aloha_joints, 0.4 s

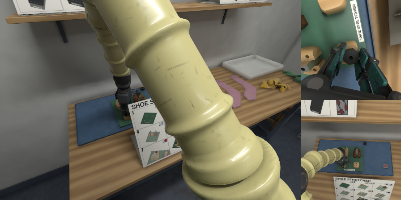R joints 140 -11 -10 112 29 -33 103, 694 -227 79, 0 0 -100, -79 61 0, 31. Torso joints 580. Base. Head -31 39. Camera 124 -43 639, 66 -40 -63, -51 -86 0
[2.446, -0.197, -0.166, 1.949, 0.501, -0.568, 1.794, 0.27, 0.580, 0.000, 0.000, 0.000, -0.540, 0.686]

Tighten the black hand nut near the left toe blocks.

[2.447, -0.198, -0.165, 1.950, 0.502, -0.568, 1.796, 0.38, 0.580, 0.000, 0.000, 0.000, -0.539, 0.686]
